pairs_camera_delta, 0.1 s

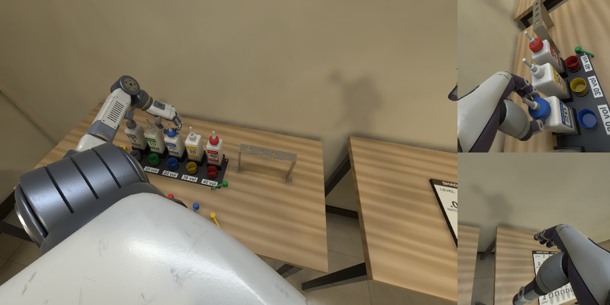R 417 -131 355, 0 61 79, 69 -57 44, 96, tips 15 -12 123, 21 106 124, 4 106 125, -13 107 122, -28 104 102. L -236 -89 819, 2 61 79, -99 9 -5, 29, tips 15 -25 124, 24 -71 125, 6 -67 124, -10 -42 57, -22 -41 52. Base. Head 44 52. Camera 774, 0 -61 -79

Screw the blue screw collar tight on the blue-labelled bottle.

R: position x=+0 y=+0 z=+0 thumb thumb_x=+0 thumb_y=+0 thumb_z=+0 | L: position x=-1 y=-1 z=+1 rotation rx=+0.0 ry=+16.5 rz=+21.3 grip=-15 thumb thumb_x=+1 thumb_y=-18 thumb_z=-4 index index_x=-1 index_y=+12 index_z=-3 middle middle_x=+0 middle_y=+8 middle_z=-3 ring ring_x=+0 ring_y=+0 ring_z=+0 little little_x=+0 little_y=+0 little_z=+0 | base forward=+0 left=+0 turn_left=+0.0
